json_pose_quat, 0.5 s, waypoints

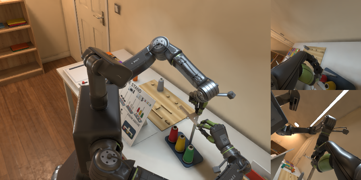R 468 15 257, -38 86 -34, -13 31 94, 4, tips 16 35 125, 25 54 126, 6 54 124, -10 43 56, -22 42 51. L 482 105 279, 0 0 -100, -20 -98 0, 23, tips 16 -26 124, 23 -64 126, 6 -63 125, -10 -40 61, -21 -40 55. Base. Camera 81 -655 1008, 9 78 -61, 99 -10 2
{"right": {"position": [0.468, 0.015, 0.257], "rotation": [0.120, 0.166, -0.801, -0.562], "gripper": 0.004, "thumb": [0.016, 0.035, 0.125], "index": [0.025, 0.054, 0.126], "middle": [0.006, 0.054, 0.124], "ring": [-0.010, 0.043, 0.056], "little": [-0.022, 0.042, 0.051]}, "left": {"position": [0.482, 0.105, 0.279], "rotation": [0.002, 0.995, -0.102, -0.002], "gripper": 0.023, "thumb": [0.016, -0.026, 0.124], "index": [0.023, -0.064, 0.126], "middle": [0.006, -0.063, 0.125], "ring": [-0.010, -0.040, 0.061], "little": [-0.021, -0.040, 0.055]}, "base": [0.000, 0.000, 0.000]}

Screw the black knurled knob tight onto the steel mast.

{"right": {"position": [0.468, 0.016, 0.257], "rotation": [0.118, 0.167, -0.803, -0.560], "gripper": 0.000, "thumb": [0.015, 0.047, 0.121], "index": [0.022, 0.044, 0.122], "little": [-0.021, 0.042, 0.051]}, "left": {"position": [0.485, 0.104, 0.279], "rotation": [0.005, 0.846, -0.533, 0.001], "gripper": 0.008, "thumb": [0.015, -0.038, 0.121], "index": [0.022, -0.055, 0.123], "middle": [0.006, -0.058, 0.123], "ring": [-0.010, -0.041, 0.057], "little": [-0.021, -0.041, 0.052]}}
